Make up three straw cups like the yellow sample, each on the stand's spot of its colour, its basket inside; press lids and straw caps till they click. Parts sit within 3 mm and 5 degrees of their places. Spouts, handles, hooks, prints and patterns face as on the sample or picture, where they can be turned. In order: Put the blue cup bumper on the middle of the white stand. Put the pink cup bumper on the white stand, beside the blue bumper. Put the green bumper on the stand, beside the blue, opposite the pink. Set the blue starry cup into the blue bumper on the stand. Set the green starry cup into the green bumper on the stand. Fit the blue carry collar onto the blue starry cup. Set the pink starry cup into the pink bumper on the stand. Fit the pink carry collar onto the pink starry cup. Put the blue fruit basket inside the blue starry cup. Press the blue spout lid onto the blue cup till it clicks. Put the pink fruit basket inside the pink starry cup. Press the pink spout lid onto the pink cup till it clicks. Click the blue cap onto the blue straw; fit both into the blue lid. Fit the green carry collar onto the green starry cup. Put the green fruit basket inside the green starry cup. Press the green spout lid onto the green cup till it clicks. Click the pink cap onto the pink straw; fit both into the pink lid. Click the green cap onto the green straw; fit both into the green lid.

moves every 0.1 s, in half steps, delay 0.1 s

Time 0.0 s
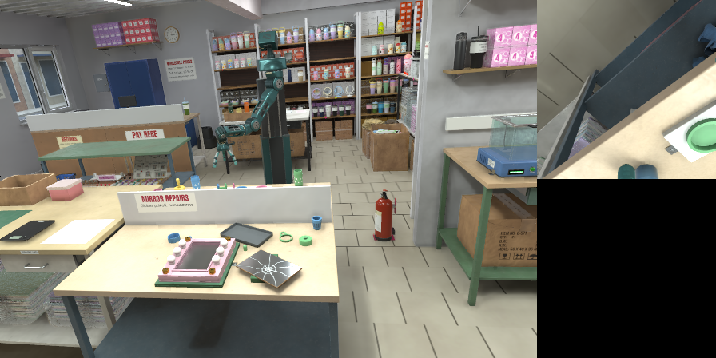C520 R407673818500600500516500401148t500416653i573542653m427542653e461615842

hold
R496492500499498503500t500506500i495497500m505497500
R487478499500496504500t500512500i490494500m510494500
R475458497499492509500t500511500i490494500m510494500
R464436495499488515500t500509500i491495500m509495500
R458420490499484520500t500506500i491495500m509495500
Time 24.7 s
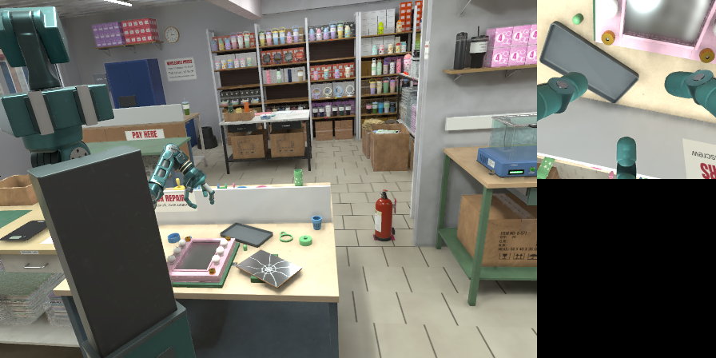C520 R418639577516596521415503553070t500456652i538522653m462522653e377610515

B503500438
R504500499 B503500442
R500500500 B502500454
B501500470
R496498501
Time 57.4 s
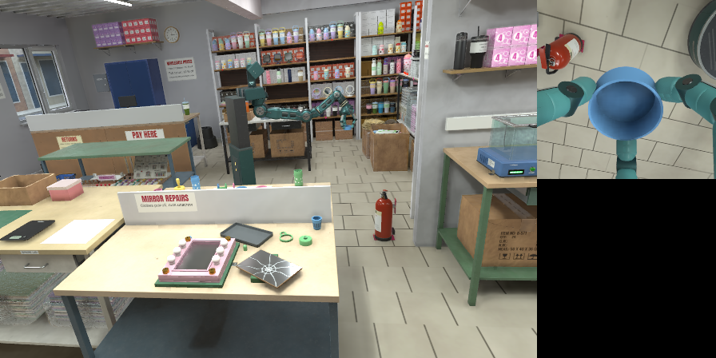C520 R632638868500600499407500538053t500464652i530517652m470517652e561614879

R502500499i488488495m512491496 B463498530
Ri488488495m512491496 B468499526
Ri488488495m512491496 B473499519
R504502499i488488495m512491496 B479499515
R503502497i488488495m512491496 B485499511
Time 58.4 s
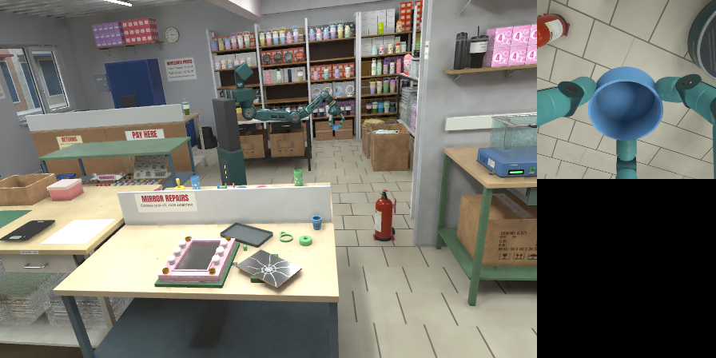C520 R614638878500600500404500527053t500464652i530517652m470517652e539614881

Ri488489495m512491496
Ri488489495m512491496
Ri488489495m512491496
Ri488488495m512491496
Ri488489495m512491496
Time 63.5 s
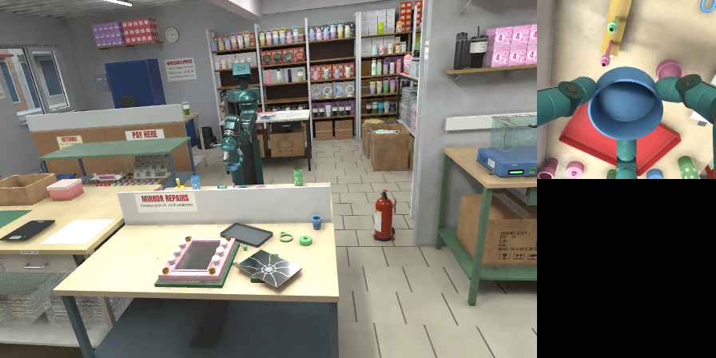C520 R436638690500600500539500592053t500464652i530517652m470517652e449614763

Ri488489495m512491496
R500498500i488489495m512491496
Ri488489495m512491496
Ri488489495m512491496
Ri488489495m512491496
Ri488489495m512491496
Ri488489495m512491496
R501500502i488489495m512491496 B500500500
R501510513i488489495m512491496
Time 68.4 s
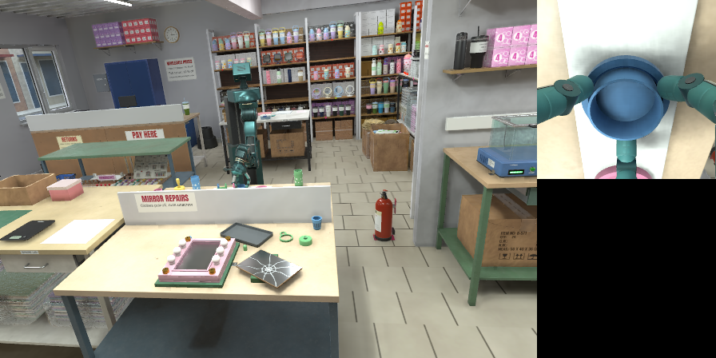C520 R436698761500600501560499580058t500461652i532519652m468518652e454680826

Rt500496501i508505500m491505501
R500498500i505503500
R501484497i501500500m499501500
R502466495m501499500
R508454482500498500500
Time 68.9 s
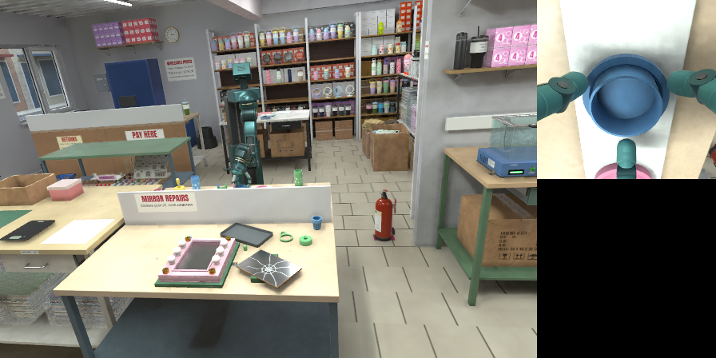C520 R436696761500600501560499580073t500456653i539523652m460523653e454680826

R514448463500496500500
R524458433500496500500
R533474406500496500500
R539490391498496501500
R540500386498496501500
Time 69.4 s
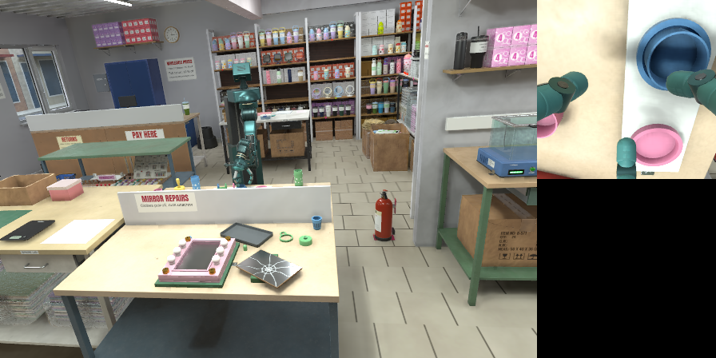C520 R442686745500600501558499582072t500456653i539522652m461522653e454674809

R539510389
R535518397
R527524419497500499500
R516526447
R507518474
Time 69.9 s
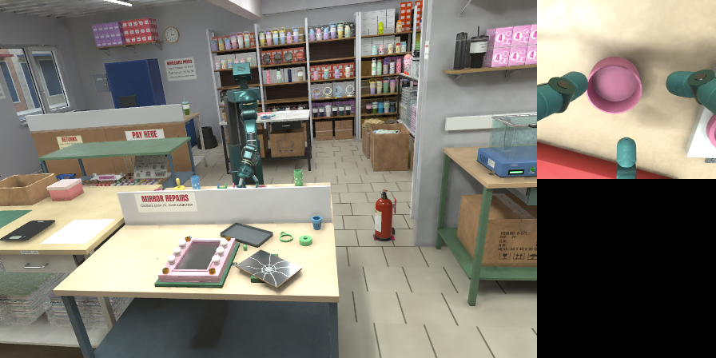C520 R450690720500600502556499583072t500456653i539522652m461522653e459663793

R503508492
hold
hold
R498514501498500501500
R498528501
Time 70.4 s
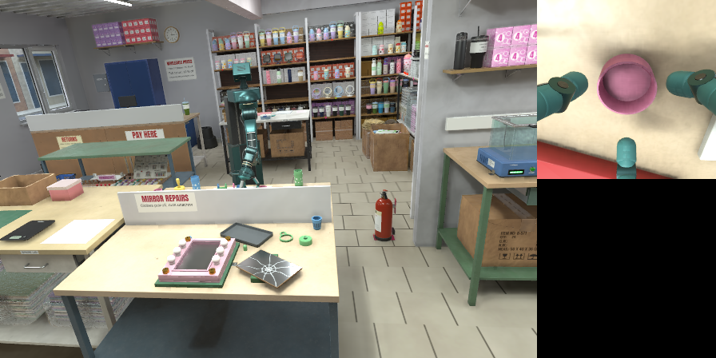C520 R451692718500600500557500582072t500456653i539522652m461522653e459662791

R499534503
R501532502t500503500i498499500m503499500
R500526500t500506500i496498500m504497500
R500518500i496498500
R500510500t500506500i496497500m505497500
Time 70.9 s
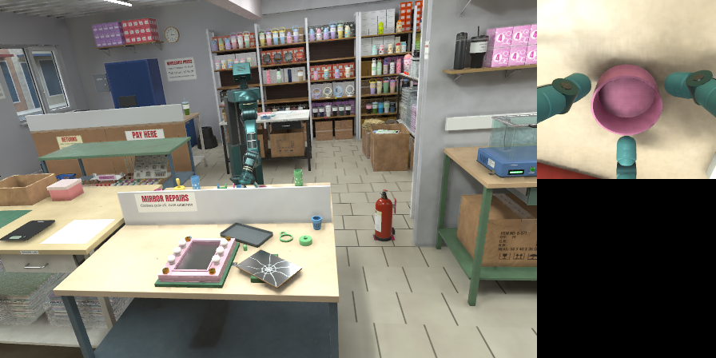C520 R451700718500600500556500583066t500460653i537521652m464521653e459665794

R500504500499502498500t500506500i496497500m505497500
Rt500506500i496497500m505497500
Rt500503500i496497500m501499500
Rt500503499i497498499m503498499
Rt500507497i492496497m509495497
R501498502t500512496i487493496m515491495
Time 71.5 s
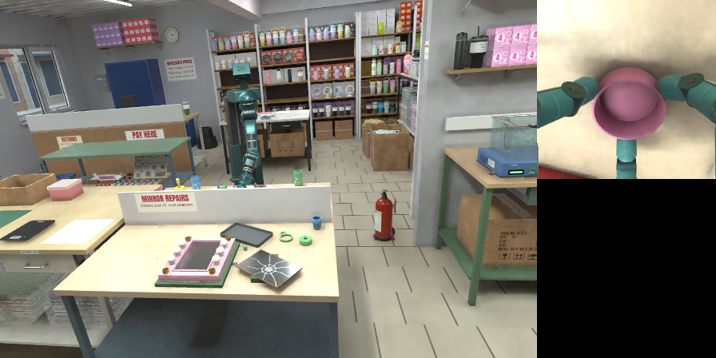C520 R451700718500600500557500582056t500466653i532519653m468519653e459665795

R501484504t500513496i486492496m516491495
R504468509
R511456524498498501500
R518454542500496500500
R530458568501494502500
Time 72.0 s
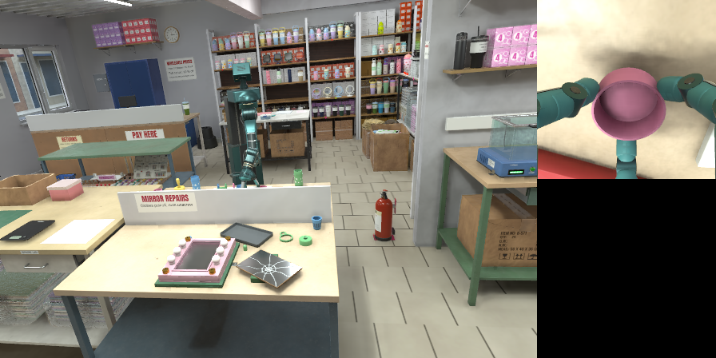C520 R452694721500600499556501583054t500467652i531518652m469518652e459665795

R541464585502494499500
R548476597502492499500
R549488599502490499500
R545502594503488501500
R540514583502488499500
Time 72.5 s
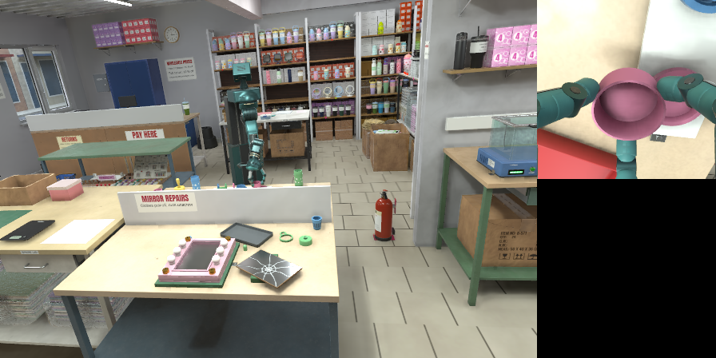C520 R463687744500600499550501586054t500467652i531518652m469518652e463673807

R532520561502490499500
R521522539502494499500
R511514517
hold
R500500500502500499500
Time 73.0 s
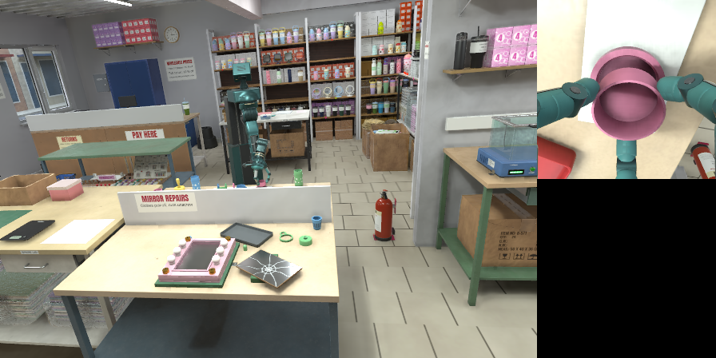C520 R469691756500600499545501589054t500467652i531518652m469518652e465678819

hold
R500502500
R497508499
R495514498
R497516499502500499500
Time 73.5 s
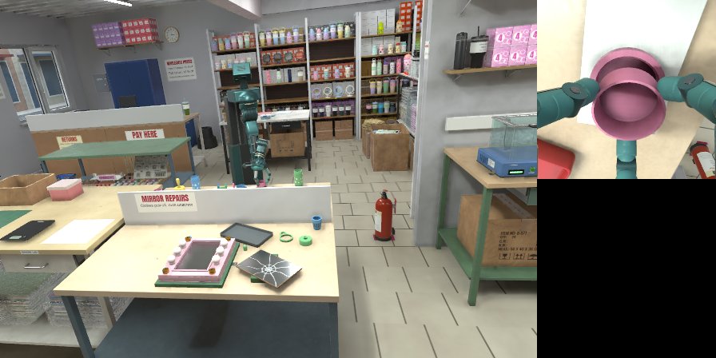C520 R469692756500600500545500589054t500467652i531518652m469518652e464678819

R499516498
R500516500
R500516500
R500516500
R500516500
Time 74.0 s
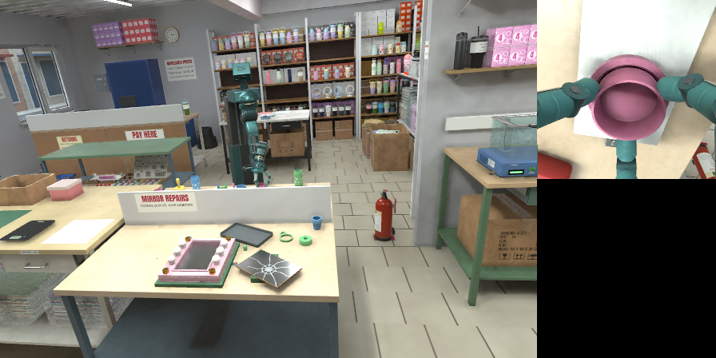C520 R469696755501600501545499589054t500467652i531518652m469518652e464679821

R500510500
R500504500
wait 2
R500502500t500506498i493496498m507495498
R500500500t500499500i499500500m501500500
Ri501500500m499500500
Rt500499500i501501500m499501500
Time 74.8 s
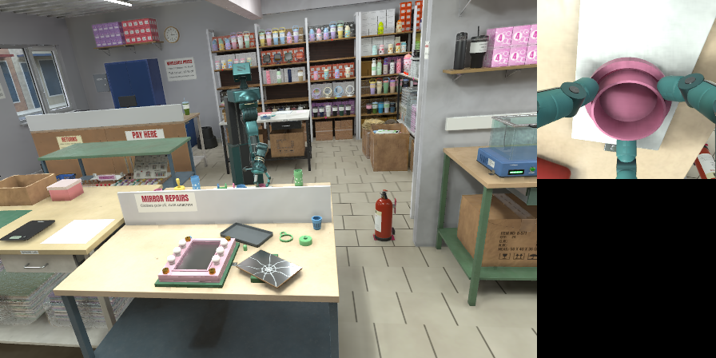C520 R469698756501600501545499589056t500465652i532519652m467519653e463679822

Rt500498500i502501500m498501500
Rt500497500i502501500m498501500
Rt500491500i506504500m494503500
Rt500493500i504503500m496502500
Rt500495500
R500496500
R497480499
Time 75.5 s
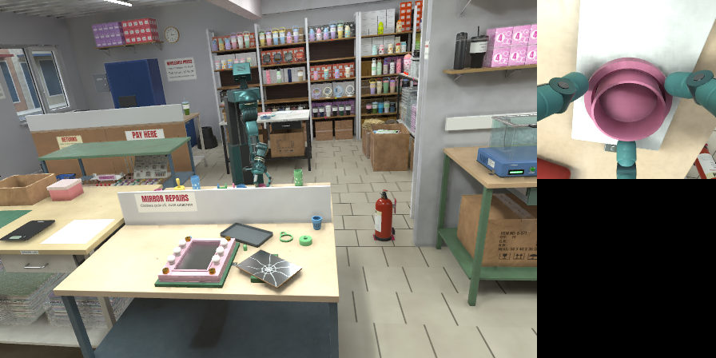C520 R469698756501600501545499589070t500457652i538522652m462522653e463679822

R492462497
R474452493500506500500
R450452487500512500500
R419464478500520500500
R392478471501524502500
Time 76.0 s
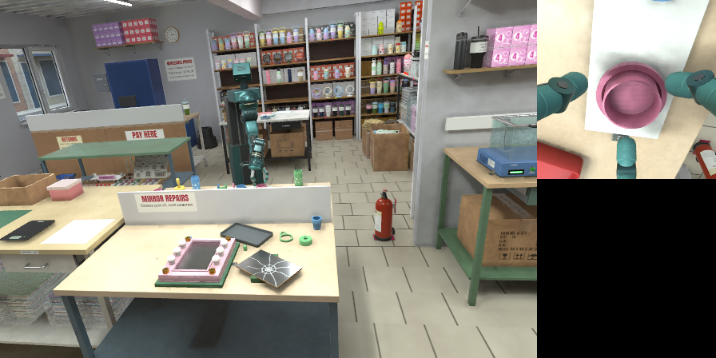C520 R463689754501600500549499587070t500456652i538522652m462522653e463677816

R378490467501526502500
R376496466500526500500
R378500466498524501500
R378500466499522503500
R379504465499520503500
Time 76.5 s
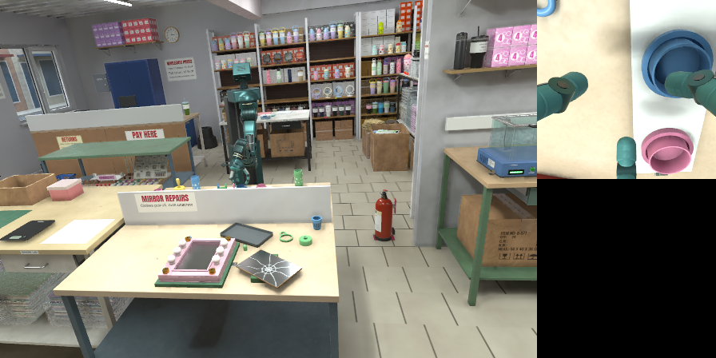C520 R433686746501600500567499574070t500456652i538522652m462522653e451673807

R379506463499518503500
R380506460499514503500
R377506459499512503500
R380506460498512501500
R382506460498510501500
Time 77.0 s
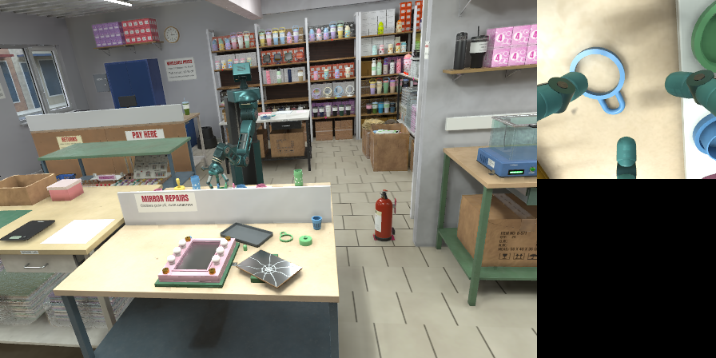C520 R401687736500600501577499563070t500456652i538522652m462522653e436664798

R385508458498506501500
R397510460499504503500
R422516470499504503500
R452520480
R479516489
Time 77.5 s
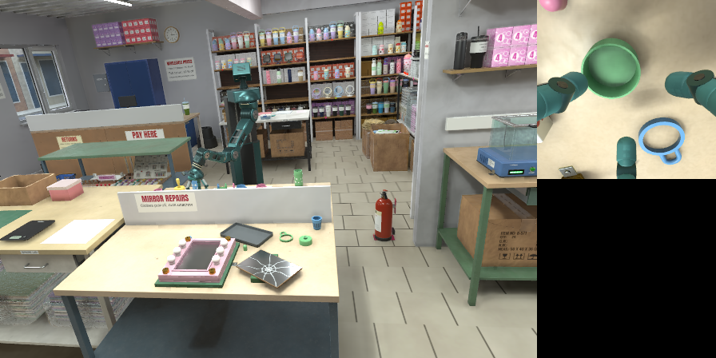C520 R373690727501600501581499558070t500456652i538522652m462522653e421650790

hold
hold
hold
hold
hold
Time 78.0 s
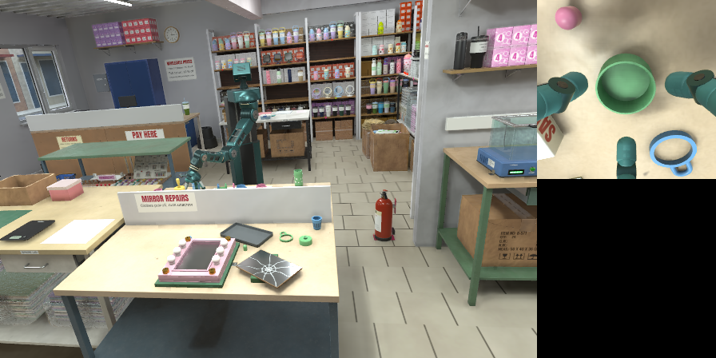C520 R370692725500600500581500558070t500456652i538522652m462522653e420648789

R499514498
R499528498
R499534498
R500530500t500503500i498499500m503499500
R500524500t500505500i496498500m504497500
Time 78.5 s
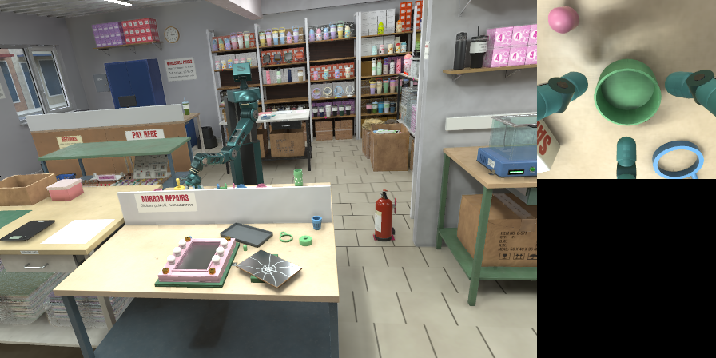C520 R370697725500600500581500558070t500456652i538522652m462522653e420649790

R500518500t500505500
R500510500t500505500i496498500m505497500
Rt500505500i496498500m505497500
Rt500505500i496498500m505497500
Rt500505500i496498500m505497500
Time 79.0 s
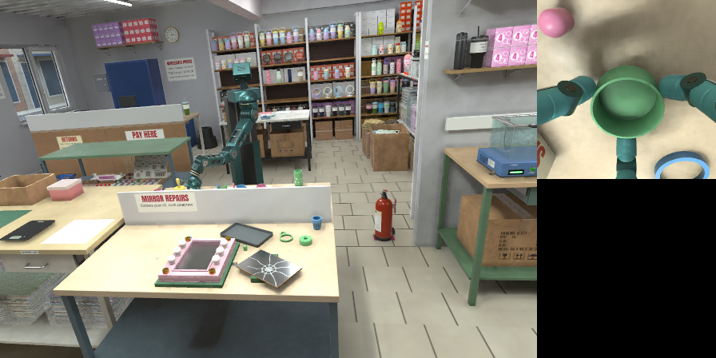C520 R370700725500600500581500558056t500464653i533519653m469518653e420649790

Rt500503499i496498499m504498499
Rt500507498i491495497m509495497
R501498502t500511496i485492495m515492494
R504480505
R509462512
R524454529498502501500
R542458553
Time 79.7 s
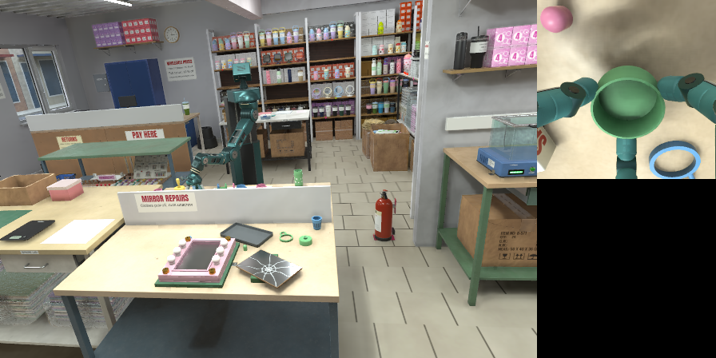C520 R371695727500600500581500558053t500466652i532518652m470517652e421650791

R560464578502504499500
R572470592
R578478598502502499500
R579484600502502499500
R577496599
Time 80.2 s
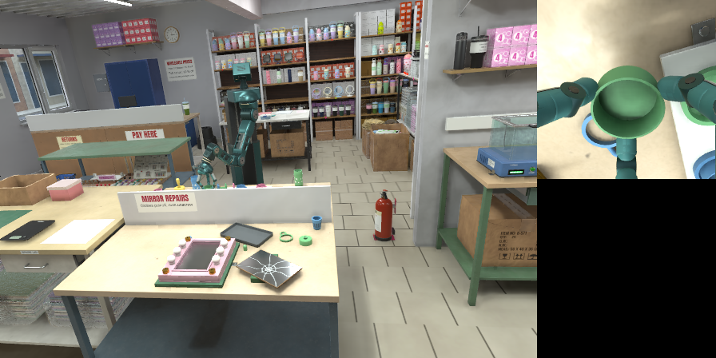C520 R388687748499600499583501556053t500466652i532518652m470517652e430666803

R571510591
R554520569
R536524544
R517518521
R505508507502502499500
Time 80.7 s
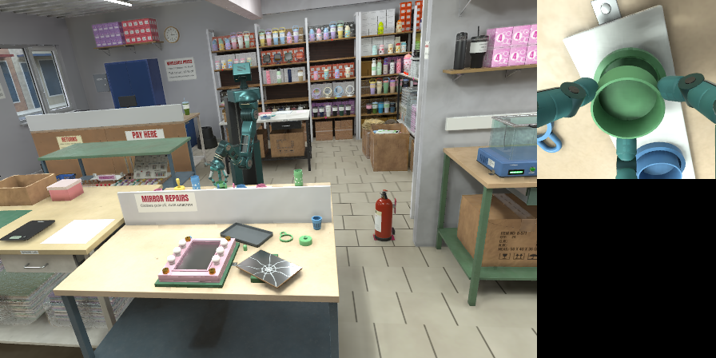C520 R402690766499600500583501556053t500466652i532518652m470517652e441676818

hold
hold
R500506496501500497500
R500514496
R500518496
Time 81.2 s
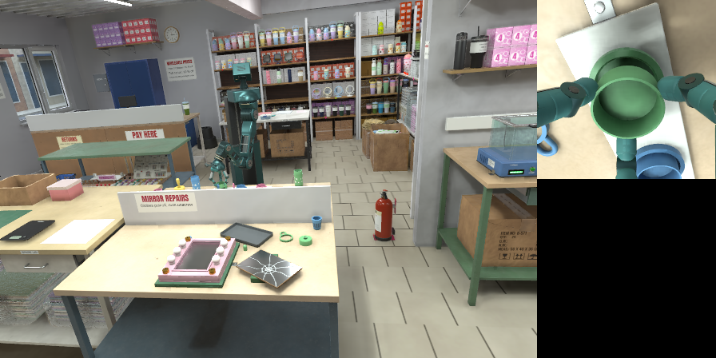C520 R402692766500600501584499555053t500466652i532518652m470517652e441677819

R499518498
R500516500
R500516500
R500516500
R500516500
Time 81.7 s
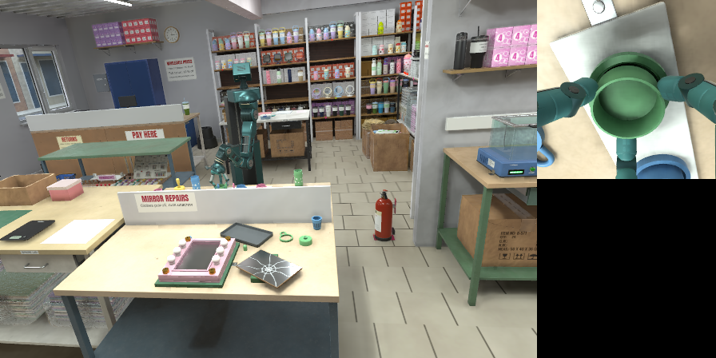C520 R402696765501600501584499555053t500466652i532518652m470517652e442677821

R500510500
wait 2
Rt500508498i489494497m511495497
R500500500t500503499i496498499m504498499
Rt500499500i501500500m499500500
Rt500499500i501501500
Rt500498500i501501500m499501500
Rt500498500i502501500m498501500
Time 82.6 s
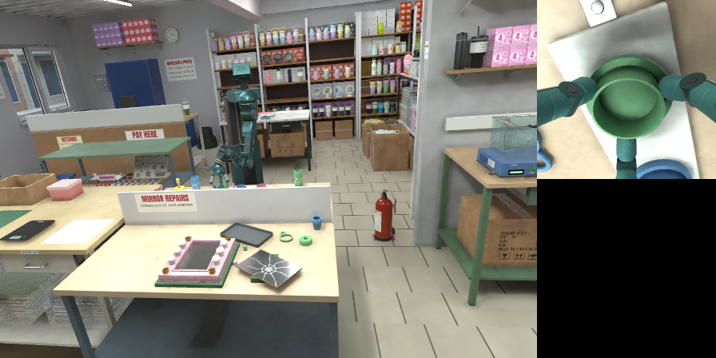C520 R402698765500600501584499555057t500464652i533519652m468518652e443678822

Rt500494500i505503500m494503500
Rt500493500i506503500m494504500
Ri503502500
R500496500
R500486500e500488500
R500474500e501474502
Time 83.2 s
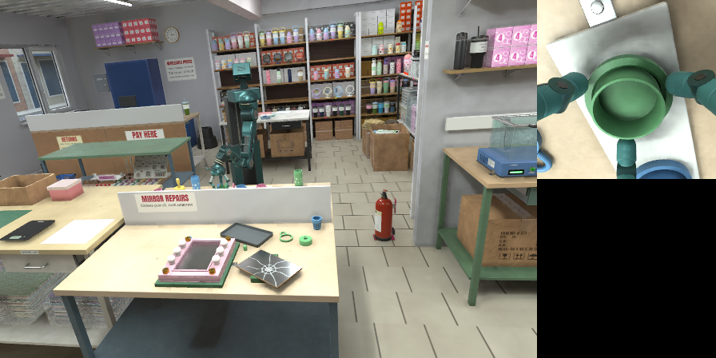C520 R402698765501600501584499555071t500457652i538522652m462522652e443678822

R500464500e501462502
R501456502e500458500
R500444500e498454494
R500448500e499454496
R500452500e499456498
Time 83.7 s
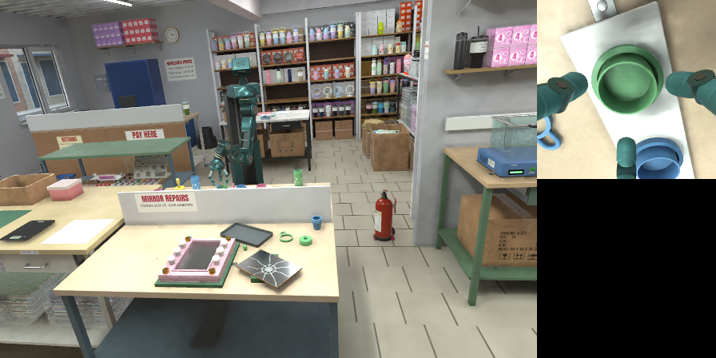C520 R402687766500600501584499555071t500456652i538522652m462522652e443668821

R500460500e501458502
R500460500e500458500
R500458500e500458500
R500458500e501458502
R500458500e501458502
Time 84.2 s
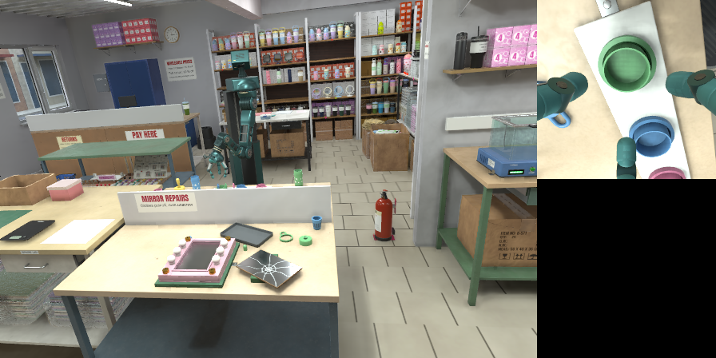C520 R402675766500600501584499555071t500456652i538522652m462522652e443657821

R500458500e501458502
R500458500e500458500
R500460500e501458502
R500458500e501458502
R502456499e500456500
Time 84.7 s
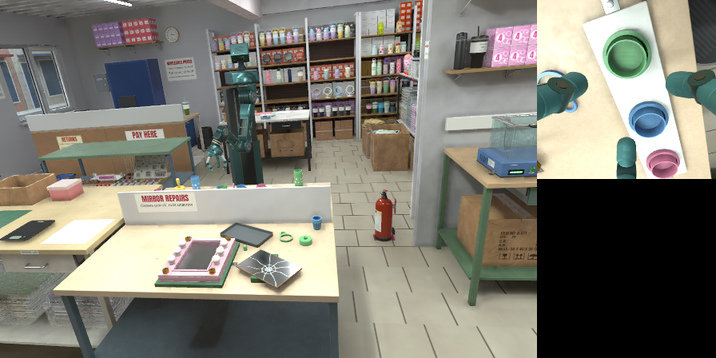C520 R402664765500600501584499555071t500456652i538522652m462522652e443646821

R500454500e500456500
R500458500e500456500
R500464500e501460504
R500474500e505464507
hold
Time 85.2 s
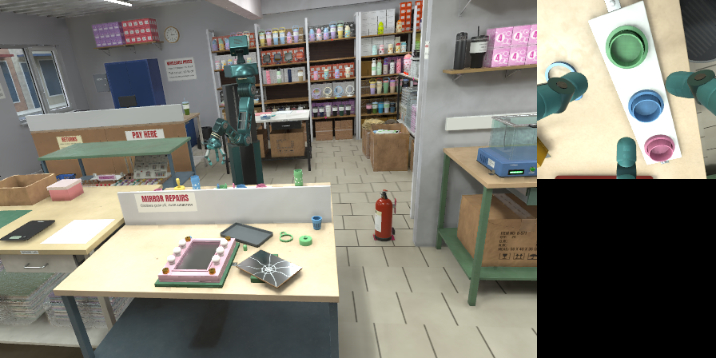C520 R402653765500600501584499555071t500456652i538522652m462522652e443634821

hold
hold
R500496500
hold
R500498500i499500500m501500500
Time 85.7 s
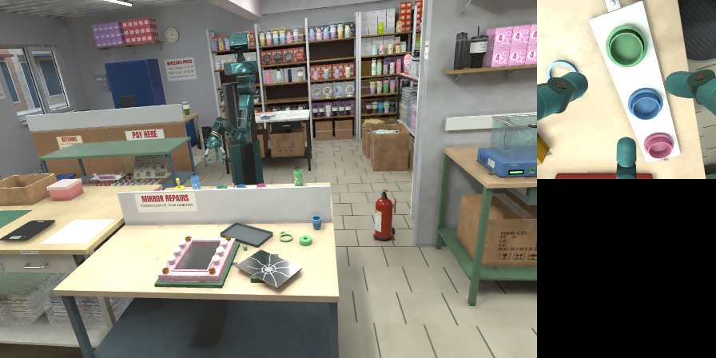C520 R402652766500600501584499555071t500456652i538522652m462522652e443632822

R491502499500508500500t500502500i497498500m503498500
R477506496500518500500t500500501i500500501m501500500
R457510495500536500500t500502500i497498500m503498500
R438516494500552500500t500501500i499500500m499500500
R426518496501564502500t500501500
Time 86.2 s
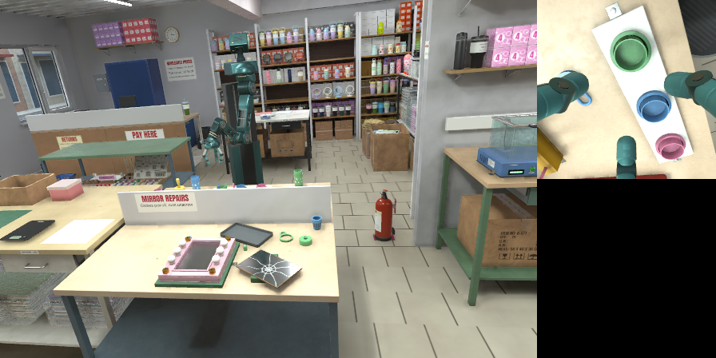C520 R398653765501600501590499543068t500457653i537521653m464521652e441631820

R422520498501570502500i501500500
R423520501499572503500
R427522505499572503500
R432522507501572502500
R435520508501574502500
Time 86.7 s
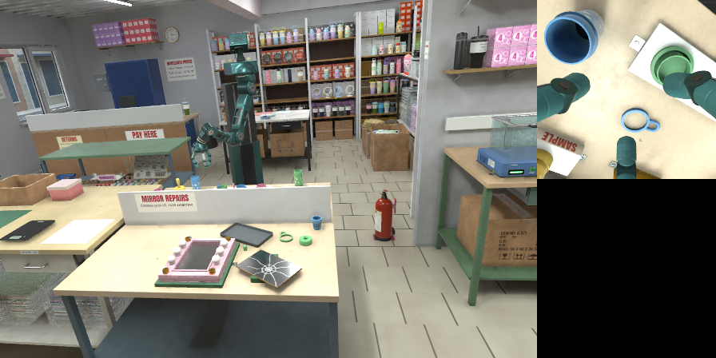C520 R378659765501600500598499482068t500458653i536521652m463521652e431625811

R440522506501570502500
R446526506499566503500
R459528505499554503500
R472526504500540500500
R486516503500522500500
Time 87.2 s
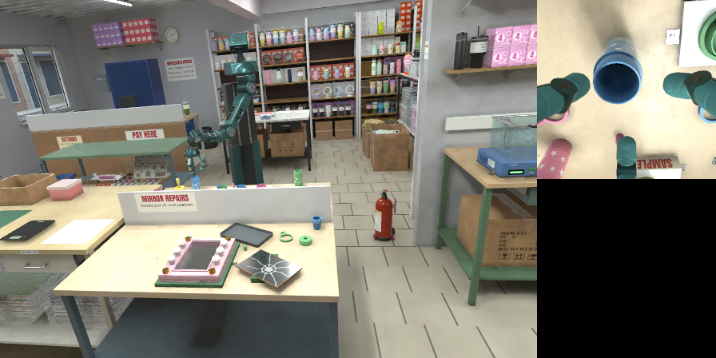C520 R363665767500600500571500430068t500458653i536521652m463521652e419615804

R494506502
hold
hold
R502518499
R504538499
